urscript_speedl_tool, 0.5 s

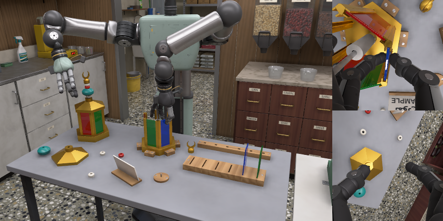R -383 354 1139, 32 90 -29, 13 -35 -93, 53, tips 0 -36 145, 23 103 129, 0 35 147, -23 103 129. L -11 495 1175, 1 99 16, 57 12 -81, 1, tips 0 10 145, 23 -78 145, 0 -8 147, -23 -77 146. Base. Camera 1489, -1 36 93, 100 2 0

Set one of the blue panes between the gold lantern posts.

speedl(in_tool([0.000, 0.000, 0.000, 0.00, 0.00, 0.00]), a=5) # right
rq_move(147) # right
set_thumb([0.000, 0.000, 0.000]) # right
set_index([0.000, 0.000, 0.000]) # right
set_middle([0.000, 0.000, 0.000]) # right
set_ring([0.000, 0.000, 0.000]) # right
speedl(in_tool([0.003, 0.009, -0.043, 0.00, 0.00, 0.00]), a=5) # left
rq_move(213) # left
set_thumb([0.000, 0.024, 0.000]) # left
set_index([0.000, -0.030, -0.015]) # left
set_middle([0.000, -0.022, -0.001]) # left
set_ring([0.000, -0.029, -0.016]) # left
set_base([0.000, 0.000, 0.000])
